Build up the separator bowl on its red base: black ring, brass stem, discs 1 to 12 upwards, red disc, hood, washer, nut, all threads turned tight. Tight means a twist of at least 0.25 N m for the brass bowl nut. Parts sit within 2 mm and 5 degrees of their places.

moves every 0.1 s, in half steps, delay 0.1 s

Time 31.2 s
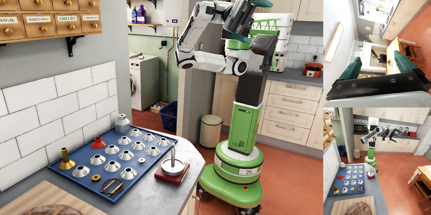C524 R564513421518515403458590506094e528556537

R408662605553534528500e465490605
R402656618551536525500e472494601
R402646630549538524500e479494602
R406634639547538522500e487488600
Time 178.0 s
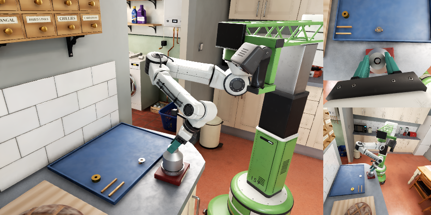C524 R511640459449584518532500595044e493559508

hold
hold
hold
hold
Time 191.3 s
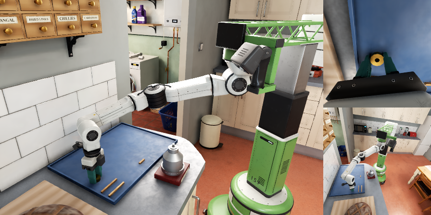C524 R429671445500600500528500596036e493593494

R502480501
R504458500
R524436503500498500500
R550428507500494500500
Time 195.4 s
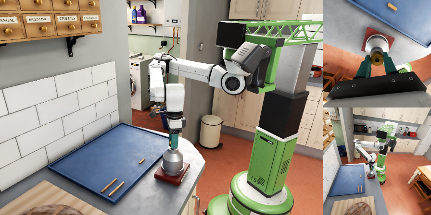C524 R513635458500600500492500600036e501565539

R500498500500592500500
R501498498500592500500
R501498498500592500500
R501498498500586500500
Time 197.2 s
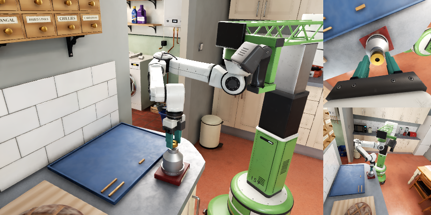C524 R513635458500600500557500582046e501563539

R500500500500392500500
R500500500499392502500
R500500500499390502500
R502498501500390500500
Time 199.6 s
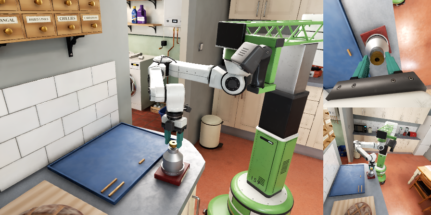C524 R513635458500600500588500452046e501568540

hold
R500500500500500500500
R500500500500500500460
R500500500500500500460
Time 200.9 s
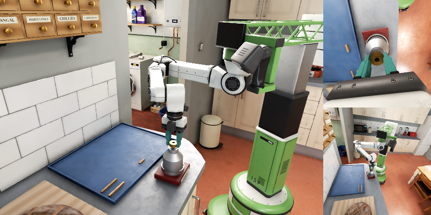C524 R513635458500600500590500455036e501568539

R500498500500608500500e500500500
R500498500500608500500
R500498500500608500500
R500498500500610500500
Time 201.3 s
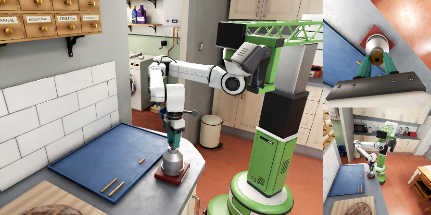C524 R513635458500600500526500403036e501568539

R500498500500610500500
R500498500500610500500e500502500
R500498500500610500500
R500498500500608500500
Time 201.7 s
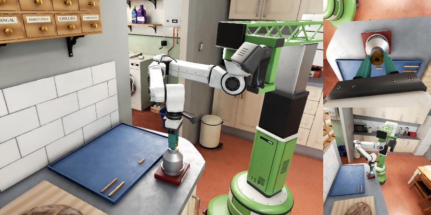C524 R513635459500600500456500410036e501567540

R501498498500608500500
R501498498500610500500
R501498498500610500500
R501498498500608500500
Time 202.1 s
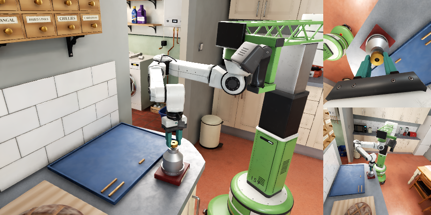C524 R513635459500600500405500469036e501567540

R498498499500608500500
R498498499500610500500e500500500
R498498499500610500500
R498498499500610500500
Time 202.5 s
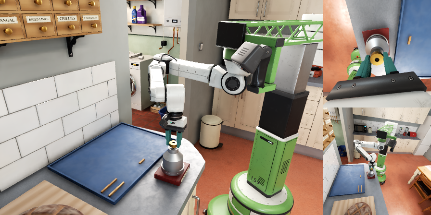C524 R513635459500600500412500547036e501566540

R498498499500608500500
R498498499500608500500
R498498499500610500500
R498498499500610500500e499500497
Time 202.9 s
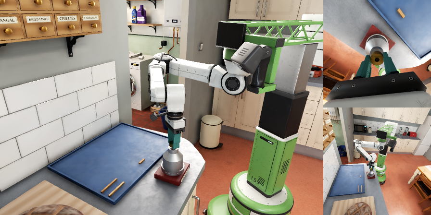C524 R513635458500600500472500596036e501565539

R498498499500610500500
R498498499500610500500
R498498499500608500500
R497498501500584500500
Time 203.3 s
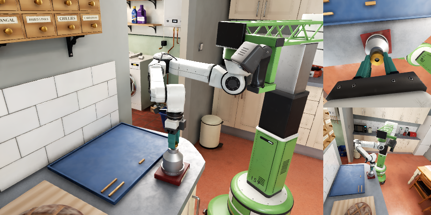C524 R513635458500600500551500586036e501564539

R497498501500542500500
R497498501500512500500
hold
hold
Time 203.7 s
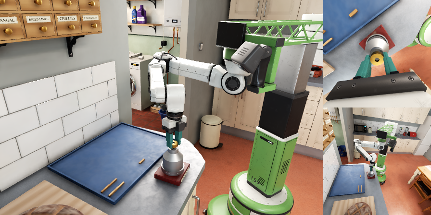C524 R513636458500600500579500561036e501563539

R500500500
hold
hold
hold
R500500500500500500510
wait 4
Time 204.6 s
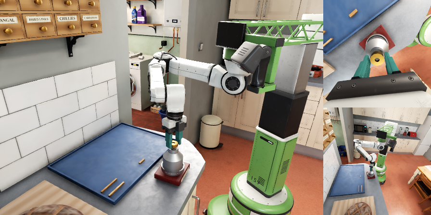C524 R513636458500600500580500561046e501563539

hold
R500498500500482500500
R499498502500442500500
R499498502500408500500
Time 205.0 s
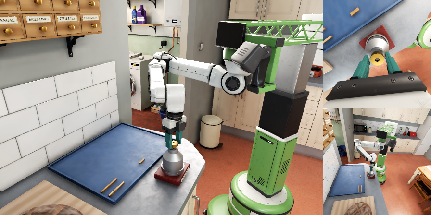C524 R513635458500600500573500569046e501563539

R500498500500394500500
R500498500500390500500
R500500500500390500500
R500500500500392500500
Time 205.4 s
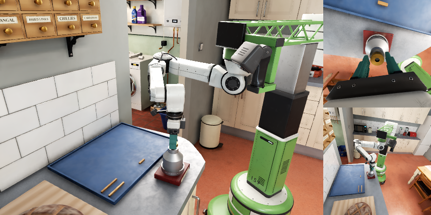C524 R513635458500600500503500600046e501564539

R500500500500392500500
R500500500500390500500
R500500500500390500500
R502498501500392500500
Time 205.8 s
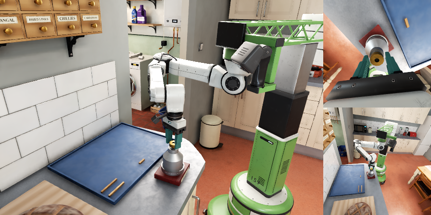C524 R513635458500600500430500572046e501565539

R502498501498392499500e502512501
R500500500498390499500
R500500500500390500500
R500498500500392500500
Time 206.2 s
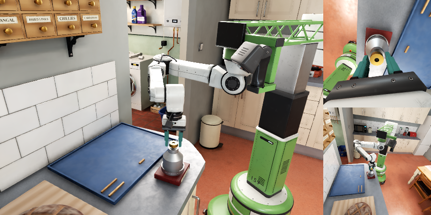C524 R513635458500600500400500499046e501566540

R500498500500392500500
R500500500500390500500
R501500498500390500500
R500500500500392500500
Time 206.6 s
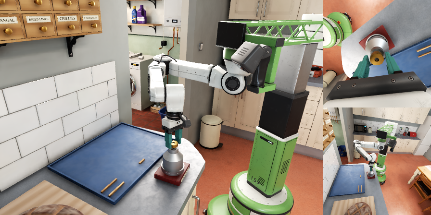C524 R513635458500600500431500427046e501567539

R500500500500392500500
R502500501500390500500
R500498500500390500500
R500498500500392500500
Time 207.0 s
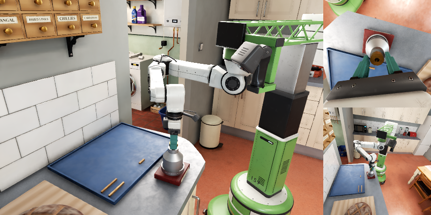C524 R513635458500600500505500400046e501567539

R500500500500392500500
R500500500500390500500e500510504
R500500500500390500500
R500500500500408500500
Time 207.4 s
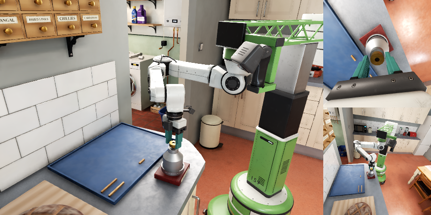C524 R513635458500600500575500434046e501568540

R502500501500450500500
R502498501500484500500
hold
R500500500500500500460
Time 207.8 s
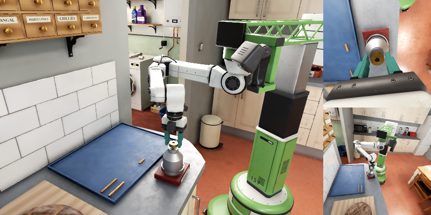C524 R513635458500600500593500462046e501568540

R500500500500500500460
R500500500500500500460
hold
R500500500500500500460
R500498500500500500490
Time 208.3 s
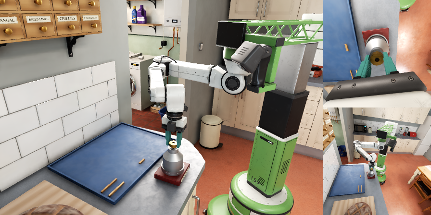C524 R513635458500600500593500462037e501568540

R500498500500518500490
R500500500500558500490
R500500500500592500500
R500500500500606500500
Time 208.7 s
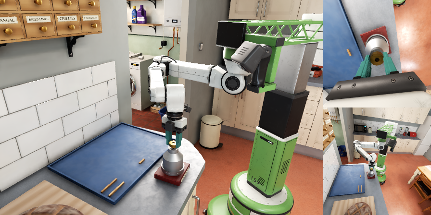C524 R513635458500600500578500438036e501568540

R500500500500610500500
R500500500500610500500
R500500500500610500500
R500500500500608500500e500502500
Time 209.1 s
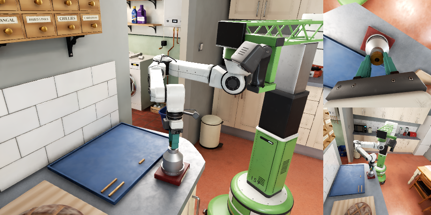C524 R513635458500600500510500400036e501567540

R500500500500608500500
R500500500500610500500
R500500500500610500500
R500500500500610500500
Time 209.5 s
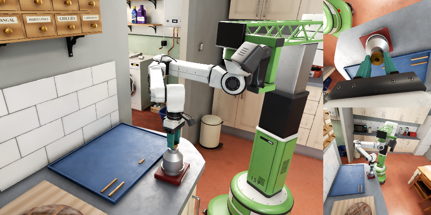C524 R513636458500600500435500424036e501567540

R500500500500608500500
R500500500500608500500
R500500500500610500500e500504500
R500500500500610500500
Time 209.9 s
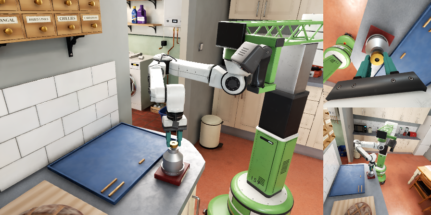C524 R513636459500600500400500504036e501566539

R498498499500610500500
R498498499500610500500
R498498499500608500500
R498498499500608500500
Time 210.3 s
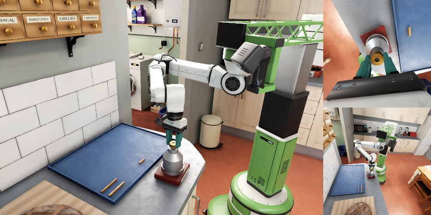C524 R513636458500600500427500568036e501566539

R498498499500610500500
R498498499500610500500e499500497
R498498499500610500500
R498498499500610500500
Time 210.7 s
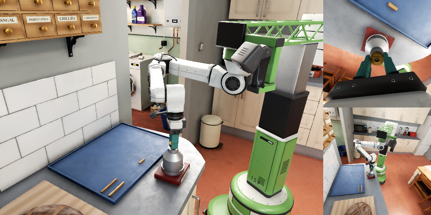C524 R513636458500600500498500600036e501565539

R498498499500608500500
R498498499500608500500
R498498499500592500500
R498498499500552500500
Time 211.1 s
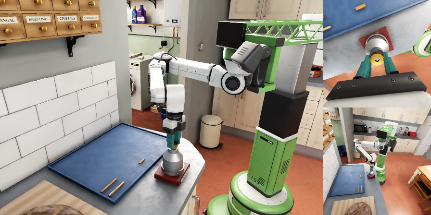C524 R513636458500600500569500572036e501564539

hold
hold
R500498500499500502510
hold
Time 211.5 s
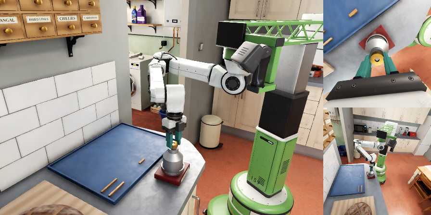C524 R513636458500600500579500561036e501564539

R500498500500500500500
hold
hold
hold
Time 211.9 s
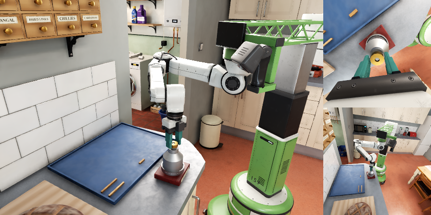C524 R513636458500600500579500561046e501563539

R500500500500496500500
R500500500500464500500
R500500500500422500500
R500500500500398500500
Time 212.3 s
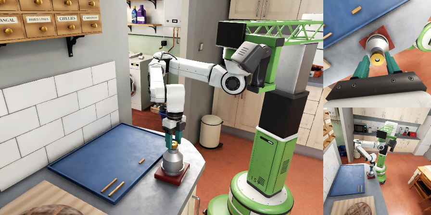C524 R513636458500600500567500575046e501564539

R500500500500392500500e500510504
R500498500500390500500
R500498500500390500500
R500500500500390500500
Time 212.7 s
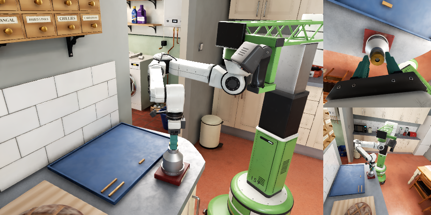C524 R513636458500600500493500600046e501565539

R502500501500392500500
R502500501500392500500
R500500500500390500500
R500500500500390500500
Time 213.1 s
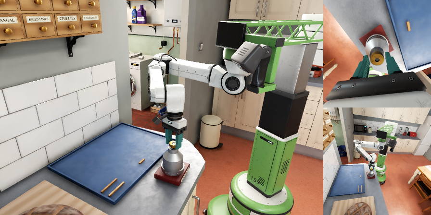C524 R513636458500600500423500564046e501565539

R500498500500392500500
R500498500500392500500
R500500500500390500500
R500500500500390500500e500510504
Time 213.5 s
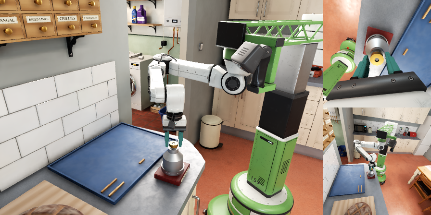C524 R513636458500600500401500489046e501566539

R502500501500392500500
R502500501500392500500
R500498500500390500500
R500498500500390500500
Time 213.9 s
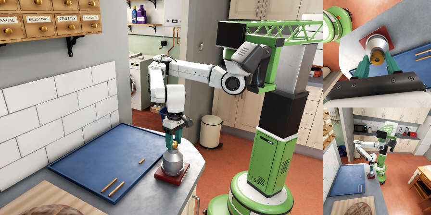C524 R513636458500600500439500421046e501567539

R500500500500392500500
R500500500500392500500
R500500500500390500500
R500498500500390500500
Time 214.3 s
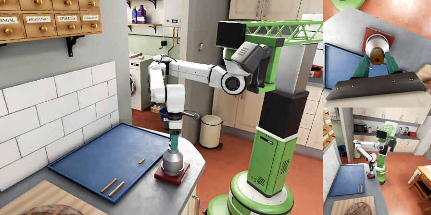C524 R513636458500600500515500401046e501567539

R500498500500392500500e500510500
R500500500500392500500
R500500500500394500500
R500500500500426500500
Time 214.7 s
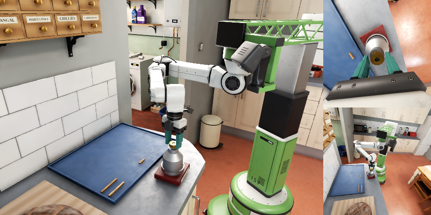C524 R513636458500600500581500442046e501569540

R500500500500468500500
hold
R502498501502500501460
R502498501502502501460
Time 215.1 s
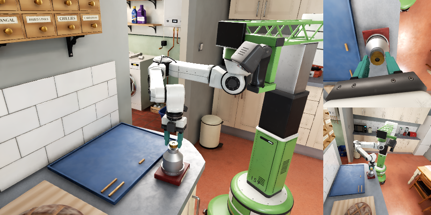C524 R513636458500600500593500463046e501569540

R500500500500502500460
R500500500
R500500500500500500462
hold
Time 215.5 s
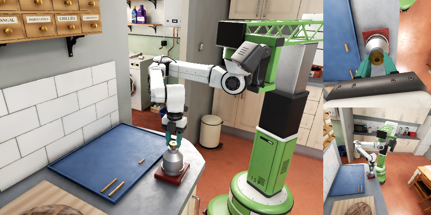C524 R513636458500600500593500462037e501568540

R500500500500502500500
R500500500500536500500
R500500500500580500500
R500500500500602500500
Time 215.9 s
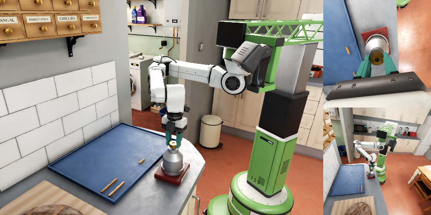C524 R513636458500600500584500446036e501568540

R500500500500608500500
R500500500500610500500
R500500500500610500500
R500500500500608500500
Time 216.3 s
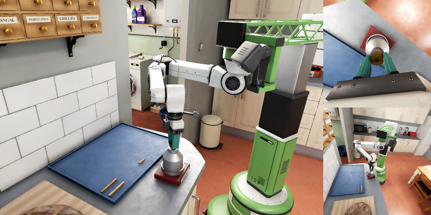C524 R513636458500600500520500402036e501568539

R500500500500608500500
R500500500500610500500e500504500
R500500500500610500500
R500500500500610500500
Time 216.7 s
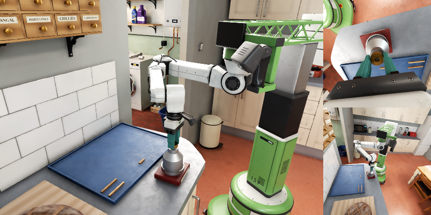C524 R513636458500600500443500418036e501567539

R500500500500610500500
R500500500500610500500
R500500500500608500500
R500500500500608500500
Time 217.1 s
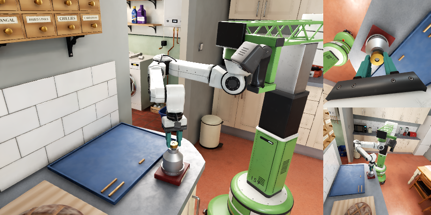C524 R513636458500600500401500484036e501567539

R500500500500610500500
R500500500500610500500e501502503
R498500499500610500500
R498500499500610500500
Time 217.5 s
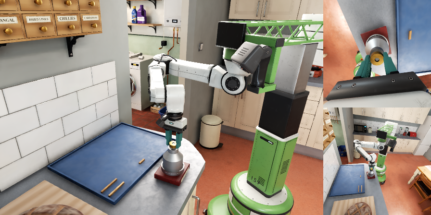C524 R513636458500600500420500560036e501566539

R498500499500610500500
R498500499500608500500
R498500499500608500500e499500497
R498500499500610500500
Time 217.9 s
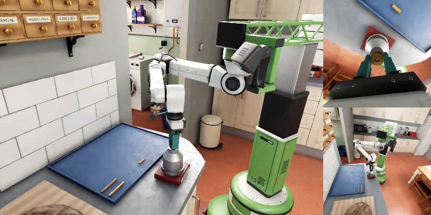C524 R513636458500600500488500599036e501565539

R498500499500610500500
R498500499500610500500
R498500499500606500500
R498498499500572500500
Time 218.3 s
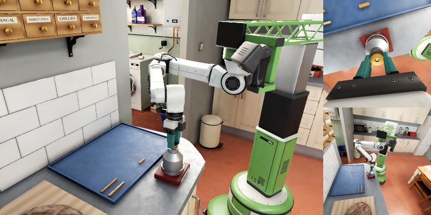C524 R513636458500600500563500577036e501565539

R500498500500530500500
R500498500500508500500
hold
hold
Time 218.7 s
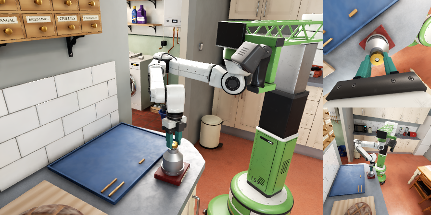C524 R513636458500600500580500561036e501564539

R500498500500498500510
hold
R500498500500500500500
hold
hold
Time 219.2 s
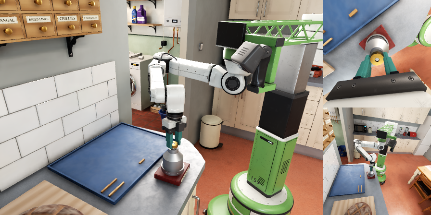C524 R513636458500600500579500561036e501564539

hold
R500500500500496500500
R500500500500464500500
R500500500500422500500
